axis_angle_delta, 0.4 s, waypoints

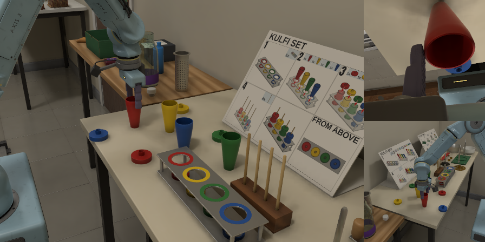R 486 193 88, 1 0 -100, -2 -100 0, 60. Camera 155 -761 496, 42 80 -44, 89 -46 1

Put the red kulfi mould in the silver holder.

position: -0.1 0.0 -0.6
